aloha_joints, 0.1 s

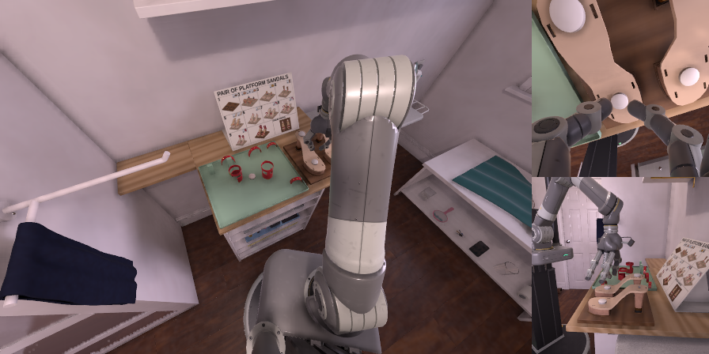R joints -17 32 -19 93 -6 66 55, 644 26 131, 1 0 -100, 18 -98 0, 18, tips 0 -22 175, 30 121 160, 0 19 178, -30 125 157. Torso joints 814. Camera 11 167 757, 57 9 -82, 15 -99 0
[-0.292, 0.566, -0.335, 1.622, -0.097, 1.150, 0.965, 0.12, 0.000, -0.022, 0.175, 0.030, 0.121, 0.160, 0.000, 0.019, 0.178, -0.030, 0.125, 0.157, 0.814]

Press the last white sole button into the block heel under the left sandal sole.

[-0.450, 0.510, -0.390, 1.677, -0.098, 1.170, 1.275, 0.12, 0.000, -0.023, 0.175, 0.030, 0.124, 0.158, 0.000, 0.020, 0.178, -0.030, 0.125, 0.156, 0.814]
